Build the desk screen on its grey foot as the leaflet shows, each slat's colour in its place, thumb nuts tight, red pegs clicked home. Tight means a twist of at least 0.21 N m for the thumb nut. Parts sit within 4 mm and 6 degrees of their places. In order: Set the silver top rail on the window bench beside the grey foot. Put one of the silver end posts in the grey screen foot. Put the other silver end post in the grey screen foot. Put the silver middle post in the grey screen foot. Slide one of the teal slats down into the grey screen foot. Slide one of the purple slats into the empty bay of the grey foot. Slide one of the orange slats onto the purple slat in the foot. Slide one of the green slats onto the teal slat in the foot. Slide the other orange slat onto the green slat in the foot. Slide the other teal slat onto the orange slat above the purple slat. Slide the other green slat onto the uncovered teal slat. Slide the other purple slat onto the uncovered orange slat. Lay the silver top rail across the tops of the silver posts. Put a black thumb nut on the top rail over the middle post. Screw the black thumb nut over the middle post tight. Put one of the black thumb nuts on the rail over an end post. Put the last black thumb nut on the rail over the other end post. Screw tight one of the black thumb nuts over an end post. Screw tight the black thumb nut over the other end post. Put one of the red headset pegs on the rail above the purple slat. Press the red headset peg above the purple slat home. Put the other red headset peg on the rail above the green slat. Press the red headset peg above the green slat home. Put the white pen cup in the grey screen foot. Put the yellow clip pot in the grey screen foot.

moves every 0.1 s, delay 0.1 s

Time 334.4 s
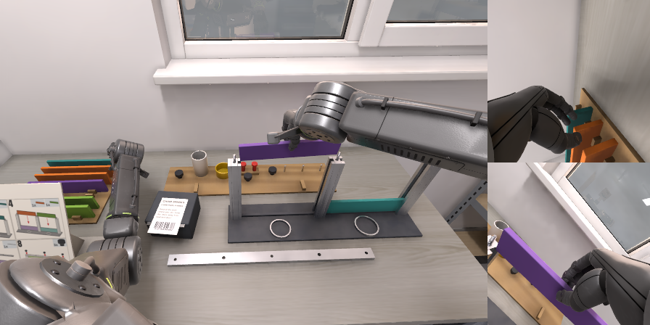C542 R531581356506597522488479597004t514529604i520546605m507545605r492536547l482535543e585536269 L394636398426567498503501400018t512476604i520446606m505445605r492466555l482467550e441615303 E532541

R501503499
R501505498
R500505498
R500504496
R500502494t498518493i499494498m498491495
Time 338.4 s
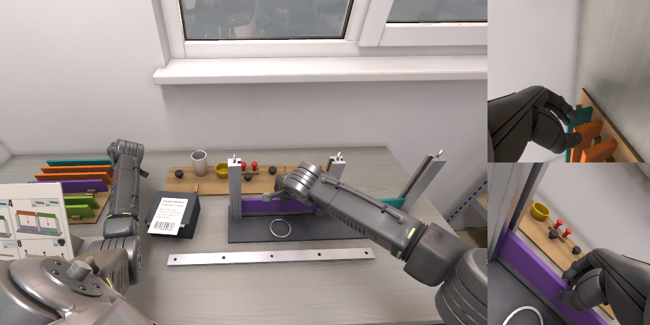C542 R531633357500600503491497600004t513529604i520546605m507545605r492536547l482535543e578577272 L394636398426567498503501400018t512476604i520446606m505445605r492466555l482467550e441615303 E532541

hold
hold
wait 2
R500500499t499509497i499497499m499495498 L497501499500500499500
Rt501500500i500499500m500499500 L493503499499499499500
Rt500499500i500501500m500501500 L490506499
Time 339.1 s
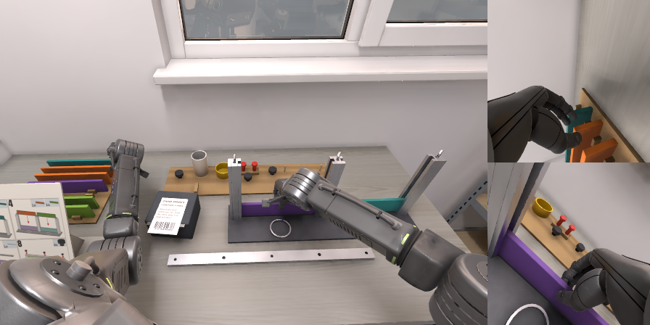C542 R531636357500600503491497600004t513529604i520546605m507545605r492536547l482535543e577580272 L394636398426568498503500400018t512476604i520446606m505445605r492466555l482467550e441615303 E532541

Rt500499500i500502500m500502500 L489508499
Rt499499500i500503500m500502500 L490508499
Rt499498500i500503500m500503500 L491507499
Rt499492500i500509500m500510500r500500502l500499503
Rt499491500i500510500m499512500r500499503
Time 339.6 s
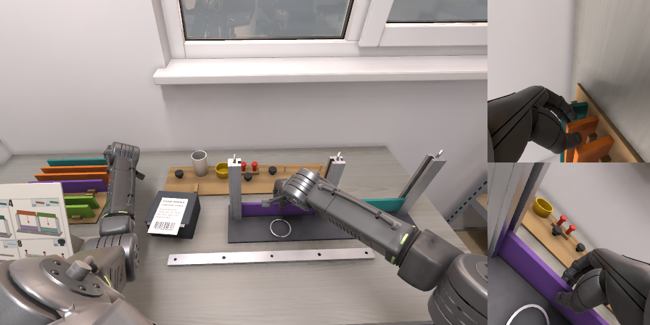C542 R530637357500600503491497600010t513527605i520549605m507548605r492536547l482535543e576580272 L390639398427568497504500400018t512476604i520446606m505446605r492466555l482467550e439614304 E532541

Rt500494500r500498506l501498505
Rt500498500l500500503 Lm501499500
Rm499501500l500500503
Rr500500502l500500501
Rr500500502l500500501 L500501499t500496501i500506500m500504501
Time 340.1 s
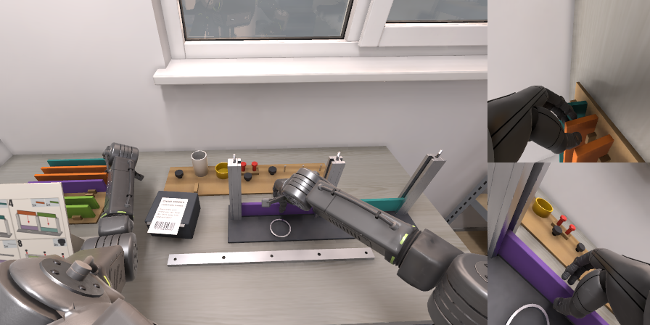C542 R530637357500600503491497600028t513519605i520559605m506560605r492534553l482534548e576580272 L389640398427568497504500400017t512476604i520446606m505447605r492466555l482467550e439614304 E532541

Rl500500501 L499501499
Rr500500502 Lt500495500i500506499m500504500
Rl501499501 Lt500493500i500507500m500506500
Rl501499501 Lt500493500i500506500m500505500
Lt501498499i499501499m500501499
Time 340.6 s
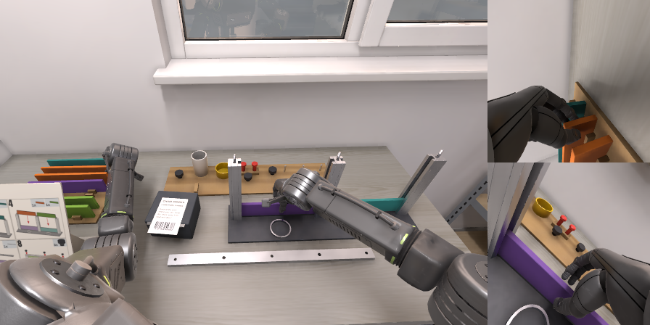C542 R530637357500600503491497600028t513519605i520559605m505560605r492534556l482533549e576580272 L389640398427568497504500400006t512471605i521452606m505452606r492466555l482467550e439614304 E532541

L500499498t502482492i497508495m499507495r500500499l500500499
Lt505468482i496515491m499514490r500500497l500500498
Lt507460474i496521489m499519488l501500498
Lt506462475l501500498
Lr500500498l501499498
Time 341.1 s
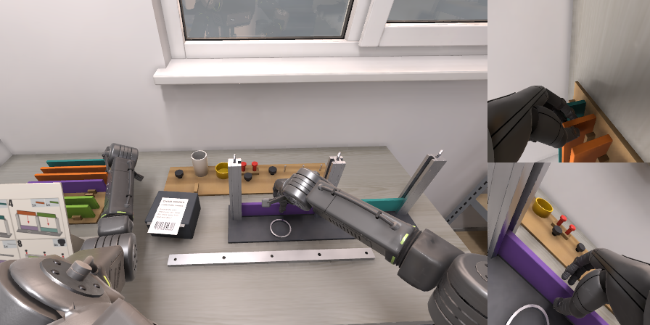C542 R530637357500600503491497600028t513519605i520559605m505560605r492534556l482533550e576580272 L389640398427568497504499400003t512468604i520453605m504453604r492466553l482467548e439614304 E532541

Li496521489r500500498l500500498
Lr500500498l500500498
hold
R500498498 L501498499t506463476r500500498l500500498
R501491499 L501493499500500501500
R501482499 L502488499500500502500
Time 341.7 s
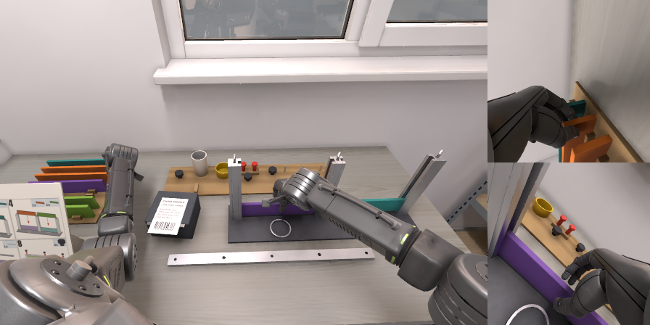C542 R530637357500600503491497600028t513519605i520559605m505560605r492534556l482533550e576580272 L389640398427568497504500400003t512468604i520453605m504453605r492466550l482467545e439614304 E532541

R501477499 L503483498500500503500r500499498l500499499
R500477499500499500500 L506481498500500503500
R500484499 L511480498500500505500
L517479499500500506500
L522478500500500507500r499499499l500499499
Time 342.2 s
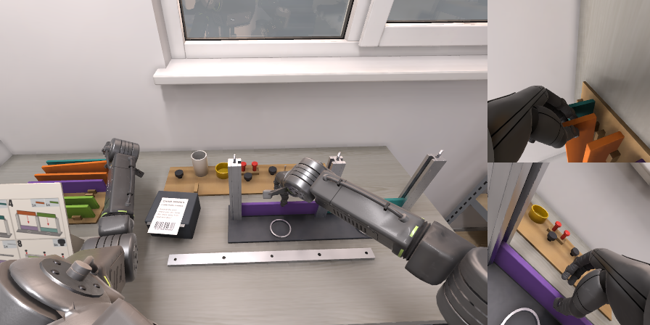C542 R531629357500600503490497599028t513519605i520559605m505560605r492534556l482533550e578576272 L391634398424565497504500400003t512468604i520453605m504453605r492465548l482466543e439614304 E532541

L523478500500500508500
L521480500500500507500
L518483499500500506500
L511488499
L506493499
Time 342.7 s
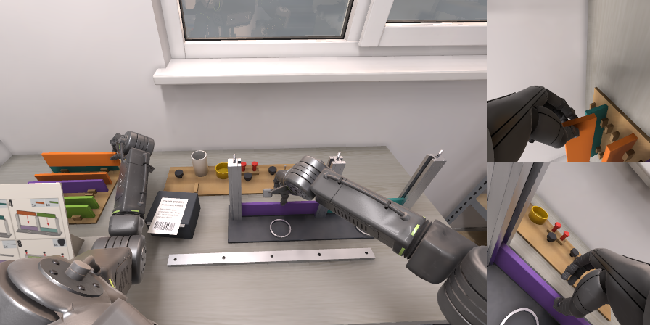C542 R531629357500600503490497599028t513519605i520559605m505560605r492534556l482533550e578576272 L399626398418558497503500400003t512468604i520453605m504453605r491464547l482465543e443615304 E532541

L502497499500500501500
hold
hold
hold
R504491497500498500500 L503491496500501505500
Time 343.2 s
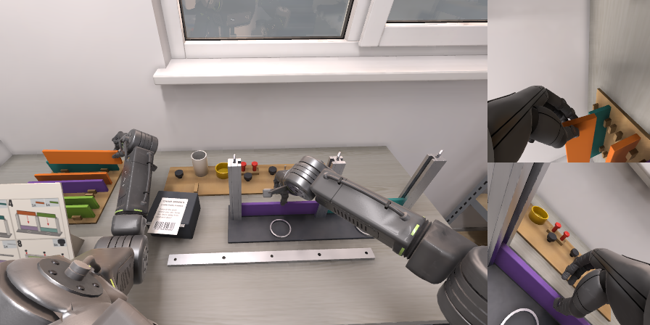C542 R530629357500600503490497599028t513519605i520559605m505560605r492534556l482533550e578576272 L400625399417556497503500400003t512468604i520453605m504453605r491464547l482465543e443615304 E532541

R509482496501496499500 L508481493500503510500
R516469493502493497500 L517469489500507517500m499520487r500499500
R521458491502491495500 L527460486501510521500
R525449489502489494500e528470492 L539455482501513523500
R528443488502487493500e528466491 L550454481502515523500
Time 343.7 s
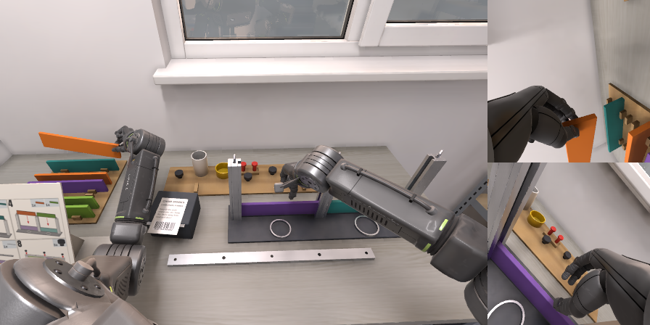C542 R536619355504600505482496598028t513519605i520559605m505560605r492534556l482533550e584572271 L406614396408540505495500400003t512468604i520453605m505453605r491464547l482465543e442618301 E532541

R529440487502486493500e527464490 L558456480503517521500
R530439487502486492500 L562458480503518519500
R531439487502486493500 L564461480504519516500
R531439487503485492500 L565464480504519514500
R532439487503485493500 L567467480504519512500e515509490
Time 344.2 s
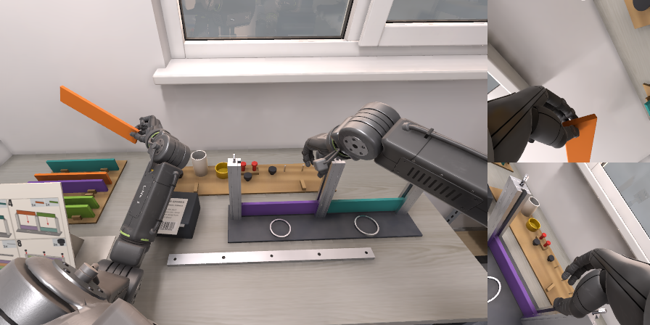C542 R548594351513599510462496593028t513519605i520559605m505560605r492534556l482533550e595558266 L430596389405513530470500405003t512468604i520453605m506453605r491464547l482465543e441622293 E532541

R533440486504485493500 L568469479504520510500e519508492
R534441486504485493500 L569471479504520509500
R535442485505484493500 L569472479505521507500
R535443485505483493500 L569474479504521506500
R537443485506483493500 L569475479504521505500
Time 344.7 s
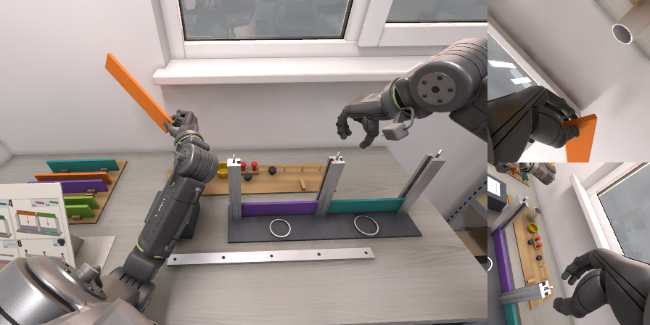C542 R562569346520596520442495581028t513519605i520559605m505560605r492534556l482533550e604547258 L459583381417499556444500417003t512468604i520453605m506453605r491464547l482465543e446625290 E532541

R538444485506483493500e512481482 L570477478504522504500
R538445484507483492500e510479483 L571478477504522504500
R538445484507482492500e508474481 L571479476503523503500
R537451486506483493500e505473482 L570481476502523502500
R533471493505486495500e503481488 L570482475501524501500
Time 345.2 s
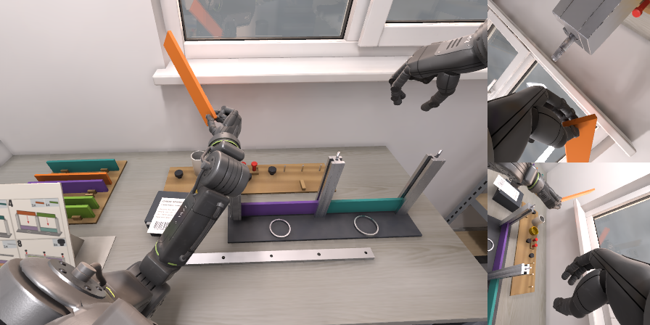C542 R578546341523591534423496564028t513519605i520559605m505560605r492534556l482533550e609539250 L488574373438492578422499438003t512468604i520453605m506453605r491464547l482465543e452625292 E532541

R527495502504491496500e502495495 L570484475501525500500
R518513508e501505502 L570486474500525500500
R511518509 L570487473500526500500
R504513505 L569488471499526500500
R501506501500500500500 L568489469498527499500
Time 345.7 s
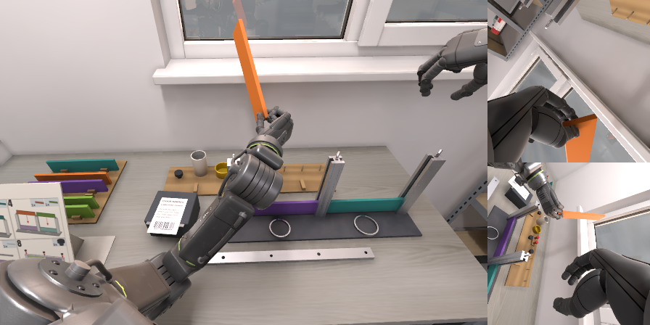C542 R587545342523589540416497555028t513519605i520559605m505560605r492534556l482533550e610535247 L518568363468492594405499468003t512468604i520453605m506453605r491464547l482465543e462623296 E532541

R499501499 L567491467496528499500
L567493466495529499500e520487517
L566496465493530500500t506464477
L564499463492530501500
L562501460491531502500e516483519
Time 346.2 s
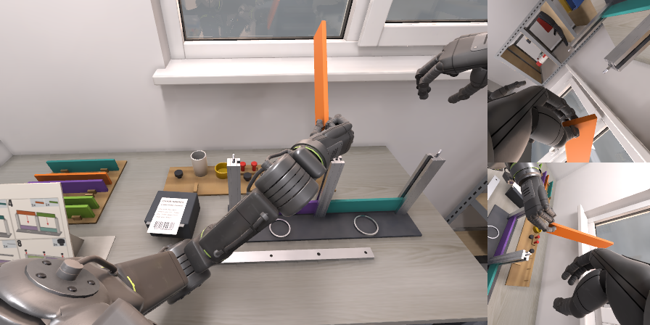C542 R587546343523589540416497555028t513519605i520559605m505560605r492534556l482533550e610536248 L547566349507498600400499507003t512468604i520453605m506453605r491464547l482465543e472620302 E532541

L559504458490532503500e514482519
L552505459490530503500e507478525
L543507463490527504500e505479523
L531507470491521504500e503483519
L522506478493516503500e504489511
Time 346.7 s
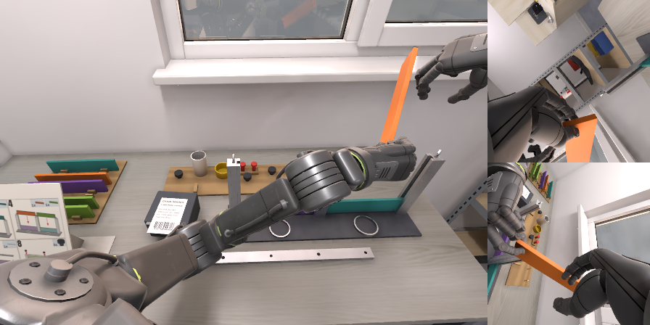C542 R587546343523589540416497555028t513519605i520559605m505560605r492534556l482533550e610536248 L571568332546512588411499546003t512468604i520453605m506453605r491464547l482465543e478612309 E532541

L512503487496510502500
hold
hold
hold
hold
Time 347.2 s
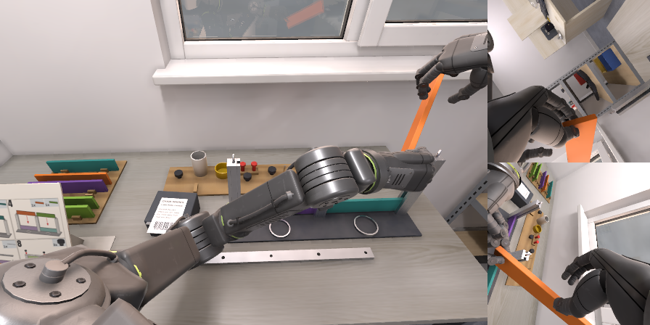C542 R587546343523589540416497555028t513519605i520559605m505560605r492534556l482533550e610536248 L576570328555518582417499556003t512468604i520453605m506453605r491464547l482465543e479609312 E532541

L499499499500500499500
hold
R498500500
hold
hold
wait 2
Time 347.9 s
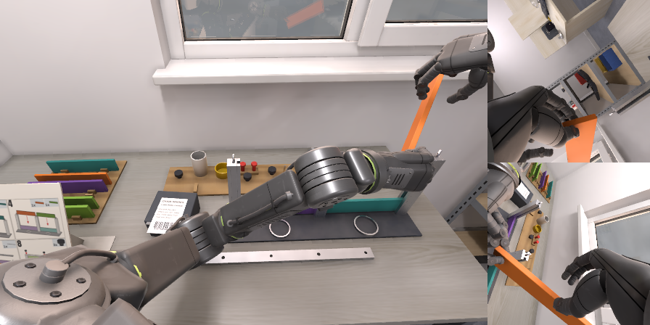C542 R587546343523589540416497555028t513519605i520559605m505560605r492534556l482533550e610536248 L576570328555517581417500556003t512468604i520453605m506453605r491464547l482465543e479609312 E532541

R501506501501499501500
R503513503501499502500
R504519506501499503500
R504521507 L500500500
R504519507
R503517506 Lt507464477m498521486
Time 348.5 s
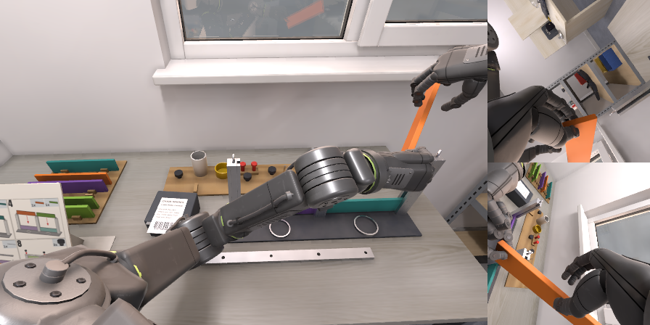C542 R588551345520589541416494554028t513519605i520559605m505560605r492534556l482533550e610540249 L576570328555517581417500556003t512468604i520453605m506453605r491464547l482465543e479609312 E532541

hold
R500505501
hold
hold
hold
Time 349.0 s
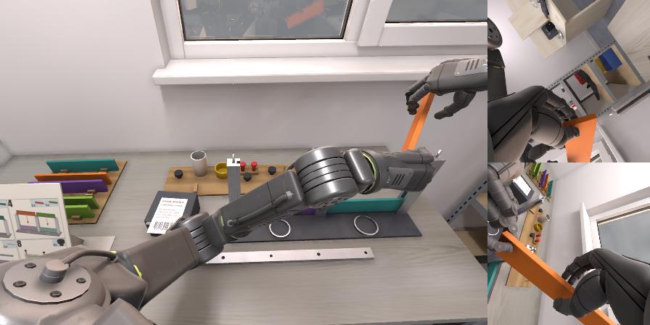C542 R589556347520589541416494554028t513519605i520559605m505560605r492534556l482533550e610543249 L576570328555517581417500556003t512468604i520453605m505453605r491464547l482465543e479610312 E532541

R499500499t500504500i500497500m500497500 L499499499
R499500500t500506500i500495500m500495500
Ri500495500
Rt500505500i500495500m500495500
Rt500505500i500495500m500495500
Rt500505500i500495500m500495500
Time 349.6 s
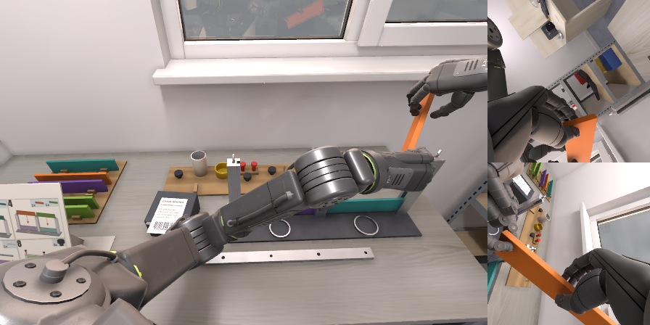C542 R589556347520589541416494554015t513526605i520553605m505554605r492534556l482533550e610543250 L576570328555517581417500556003t512468604i520453605m505453605r491464547l482465543e479609312 E532541

Rt500505500i500495500m500495500
Rt500505500i500494500m500495500
Rt500505500i500494500m500495500
Rt500504498i499498499m500498499
Rt501512495i498495497m499496497r500500498l500500499
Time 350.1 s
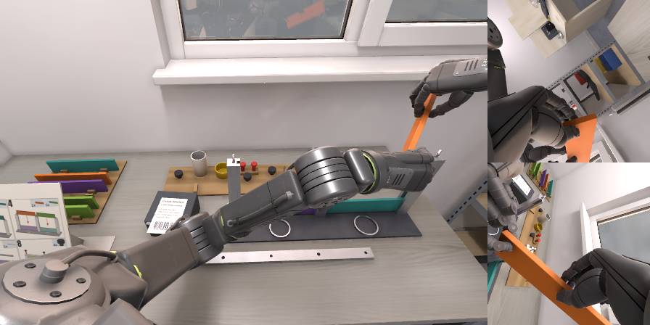C542 R589556347520589541416494554006t513529606i521548606m506548606r492534556l482533550e610543250 L576570328555517581417500556003t512468604i520453605m505453605r491464547l482465543e479609312 E532541

Rt502518492i498493496m499494496l500500498
Rt502519492i498491496m499492496r500500497l501500498
Rt502517493l501500498
Rr500500498l501500498
Rr500500498l500500498
Rr500500498l500500498 Lt503480491i497511495m499511493
Lt501500500i500501500m500501500
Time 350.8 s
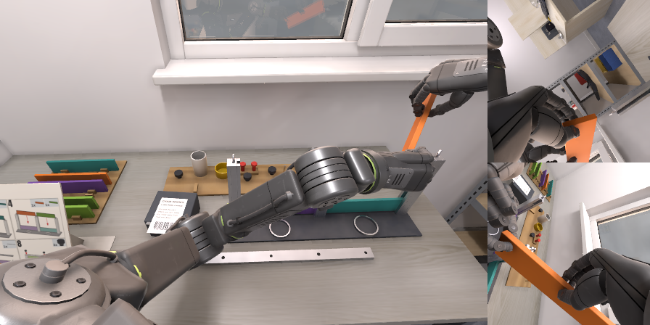C542 R589556347520589541416494554004t513532604i520548605m505548605r492533552l483533547e610543250 L576570328555517581417500556003t512468604i520453605m505453605r491464547l482465543e479609312 E532541

Rr500500498l500500498 L500499500t500501500i500499500m500499500
Lt500501500i501498500m501498500
Lt500500499i500497500m500498500
Rt501516494r500501498l500501499 Lt500501500i500497500m500497500
L496499495t500505500i500494500m500495500r500502502l500501503
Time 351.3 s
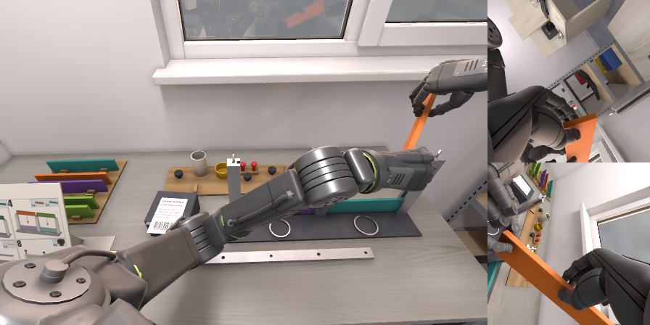C542 R589556347520589541416494554004t513532604i520548605m505548605r492533550l482533544e610543250 L576570328555517581417500556008t512471604i521451605m505451605r491464547l482465543e479609312 E532541

L492497488i500496500r500501503
L486496481t500503500r500502506l501502505
Rr499501499l500501499 L483494476i499499500r500500504l500500503
L479495486501499500500r500500502l500500503
L475497508502499499500r500500502l500500501
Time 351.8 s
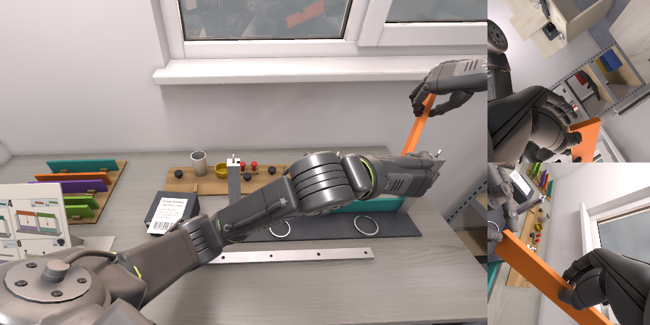C542 R589556347520589541416494554004t513532604i520548605m505548605r492534548l482534543e610543250 L572569323555517582417500556017t512475604i520446605m505446605r492466552l482467547e478611311 E532541

L469499533504497498500l500500501
L462500552505495497500e451498509
L455501559506492496500r500500502l501500501
L450502560506489496500
R495500499500502501500 L447504556506486497500
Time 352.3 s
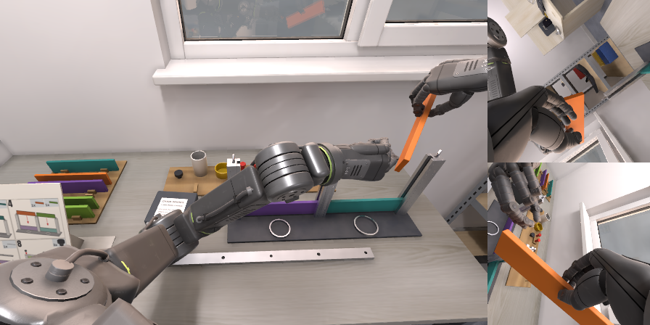C542 R589556347520589541416494554004t513532604i520548605m505548605r491535547l482535543e610543249 L559568336552511585415499552017t512475604i520446605m505446605r492466554l482466549e463610314 E532541

R487503500500505503500 L443505553505483498500r500501501l500501501
R475506502499510505500 L440506548505480498500e458504486
R463510504499515508500 L437507544505478498500e465508480
R452513505498520510500 L434508539504475499500
R444516506498523512500e489492511 L432509534503472500500
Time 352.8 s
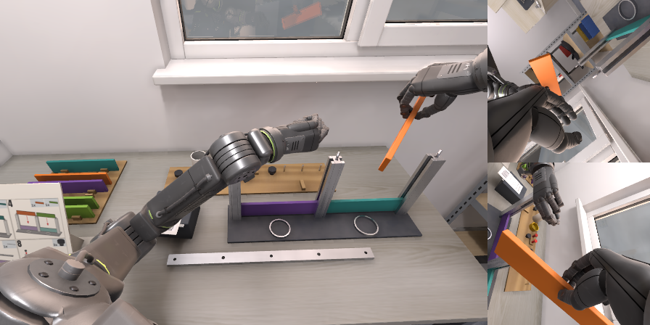C542 R583558348519590538422491562004t513532604i520548605m505548605r491535547l482535543e610543250 L535570359531503595405500531017t512475604i520446605m505446605r492467556l482467550e442610311 E532541

R439517507497525514500 L430511529502470500500
R436517508498526515500 L429513525501468500500
R436517508498527515500 L427514520501466500500e497521466
R436518508498527515500 L427515516500465500500e504522466
R437518507497527514500 L426517512499464499500e509522467
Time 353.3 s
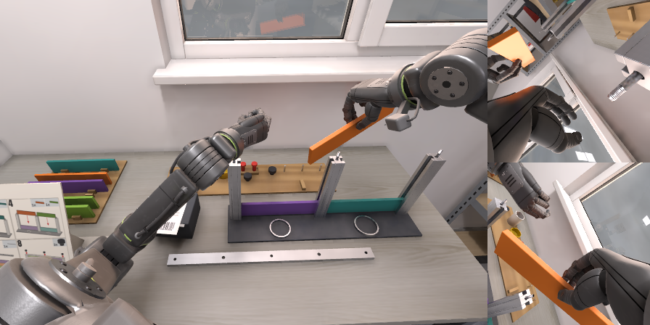C542 R558566351514595529451481585004t513532604i520548605m505548605r491535547l482535543e603540257 L505575372490500600400499490017t512475604i520446605m505446605r492467556l482467550e434616299 E532541

R438518507497526514500 L426519509498464499500e511520469
R445520506498524513500 L426521506497464498500
R457524505499519510500 L426522503496464497500
R472526502499513507500 L427523500496464496500
R486524500 L427525497495464495500
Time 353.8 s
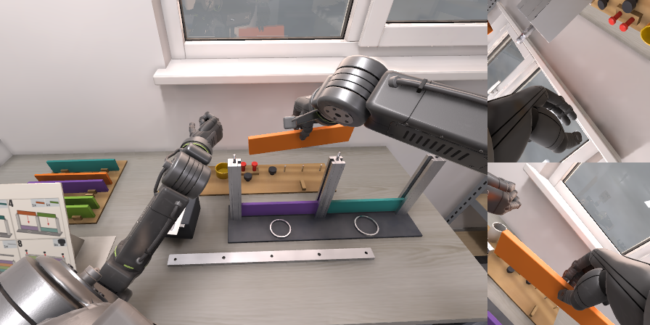C542 R534575355505598521488479597004t513532604i520548605m505548605r491535547l482535543e588540269 L473583376444503583417500444017t512475604i520446605m505446605r492467556l482467550e436623286 E532541

R495518499 L428527495495464494500
L428529493495465493500
R500503498 L429531492495467492500
L430533490495469490500e527509491
L431536488496470488500e527508494
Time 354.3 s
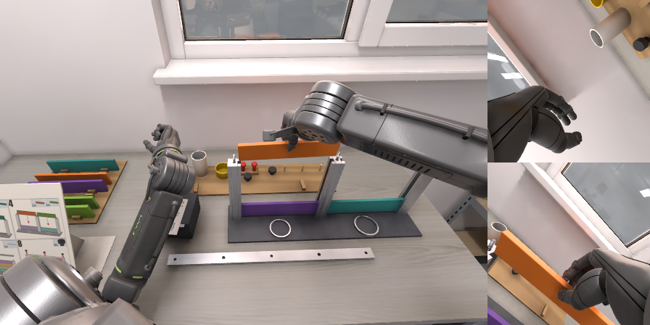C542 R530582355503598521494480598004t512532604i520548605m505548605r491535547l482535543e585544271 L441594375413514547453500412017t512475604i520446605m505446605r492467556l482467550e441627279 E532541

L433539487496472487500e522506496
L436542486497475485500
L438545486497478484500
L444545486498482483500
L452543487499487483500
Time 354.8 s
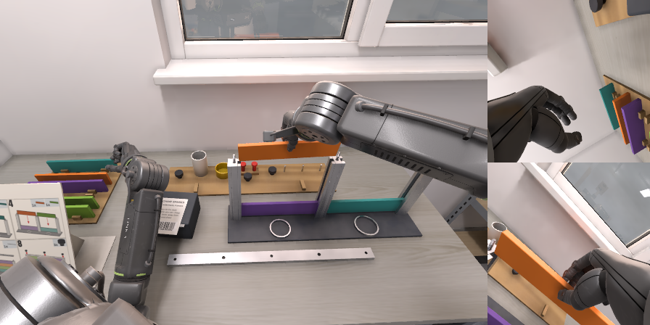C542 R530582355503598521494480598004t512532604i520548605m505548605r491535547l482535543e586544271 L412611369406532510489501401017t512475604i520446605m505446605r492467556l482467550e448630277 E532541

L463538489500491485500
L472533491500494488500e492500494
L480529494500497492500e489499493
L485526496e490499493
L489523497
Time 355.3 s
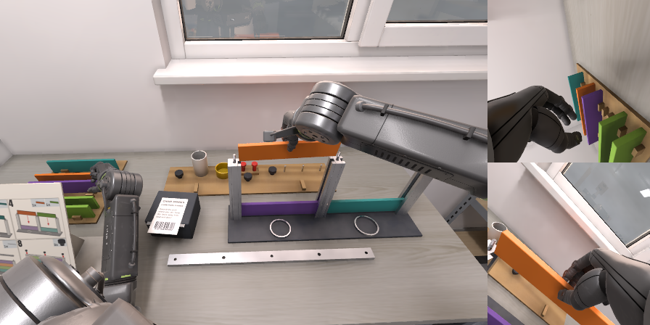C542 R530582355503598521494480598004t512532604i520548605m505548605r491535547l482535543e586544271 L397627365414550498503500400017t512475604i520446605m505446605r492467556l482467550e445629275 E532541

L491520498
L494515498
L496509499
hold
L500500499
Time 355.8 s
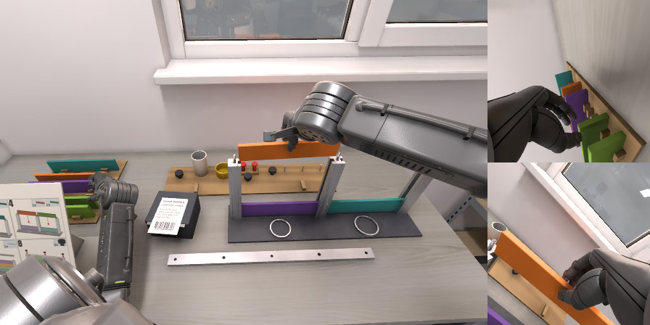C542 R530582355503598521494480598004t512532604i520548605m505548605r491535547l482535543e586544271 L393635365414551497503500400017t512475604i520446605m505446605r492467556l482467550e444630272 E532541

hold
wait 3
R502499498
hold
hold
hold
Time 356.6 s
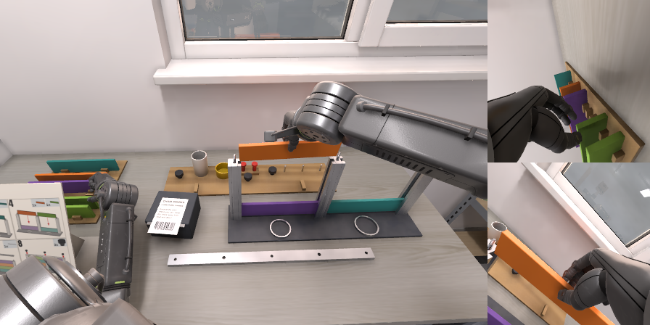C542 R530582355503598521494480598004t512532604i520548605m505548605r491535547l482535543e586544271 L393636365414551497503500400017t512475604i520446605m505446605r492467556l482467550e444630272 E532541

hold
R500498499501500500500
R501498499502500500500
R501500499
R501503498
R500505498
R500505498
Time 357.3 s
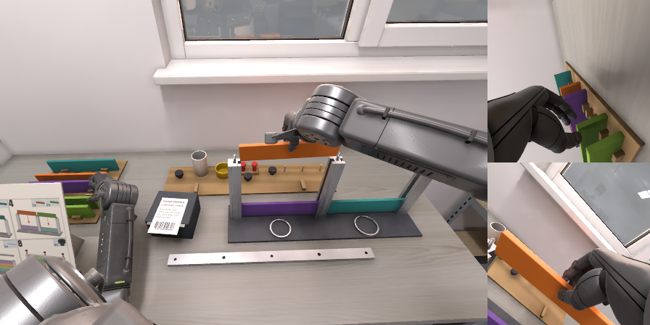C542 R531582355503597522494478597004t512532604i520548605m505548605r491535547l482535543e587544271 L393636365414551497503500400017t512475604i520446605m505446605r492467556l482467550e444630272 E532541

R500504496
R501502495
R500501495m500491496r500501499
R498501497498500499500
R496501499497500500500
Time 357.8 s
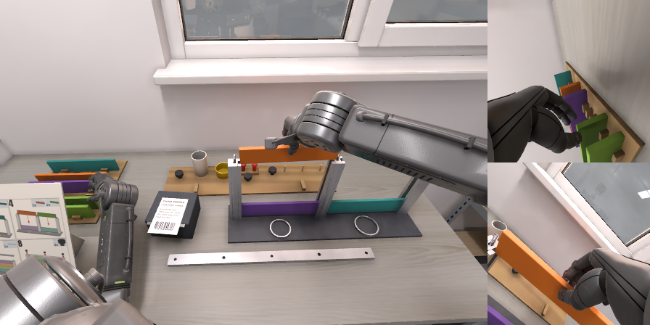C542 R531584354503597522494478597004t513531604i520548605m505548605r491535547l482535543e587545270 L393636365414551497503500400017t512475604i520446605m505446605r492467556l482467550e444630272 E532541

R495501502e491497504
R498502502498500502500
R500502501499500502500
R501502498499500502500
R501501497498500501500
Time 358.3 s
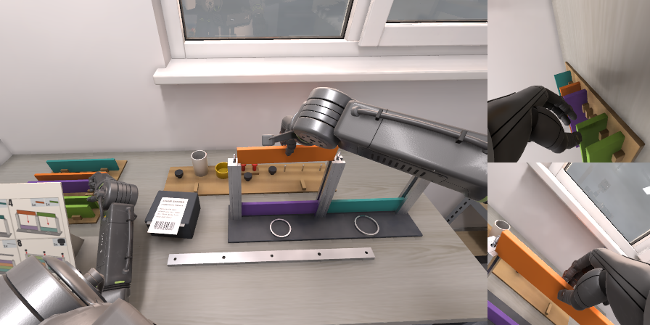C542 R529585355502598519495481598004t513531604i520548605m506548605r491536547l482535543e585545271 L393635365414551497503500400017t512475604i520446605m505446605r492467556l482467550e444630272 E532541

R501501499496500501500
R501502502493500501500
R501504505490501501500
R502504506488501501500
R502503504491500501500
